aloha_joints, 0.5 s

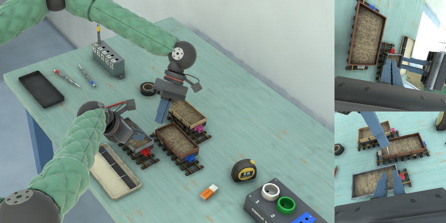R joints 108 7 -109 105 -125 49 76, 727 299 96, 54 47 -70, 67 -75 1, 14. L joints 110 57 -113 90 137 -81 -20, 788 352 121, -24 -55 -80, -63 -54 56, 1. Torso joints 524. Camera 863 -788 1144, -4 75 -66, 99 9 5
[1.912, 0.997, -1.975, 1.567, 2.398, -1.411, -0.355, 0.01, 1.883, 0.130, -1.895, 1.836, -2.175, 0.857, 1.333, 0.13, 0.524]

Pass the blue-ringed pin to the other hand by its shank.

[2.024, 1.052, -2.058, 1.696, 2.068, -1.271, -0.329, 0.00, 1.942, 0.078, -1.894, 1.867, -1.682, 0.976, 1.081, 0.12, 0.522]
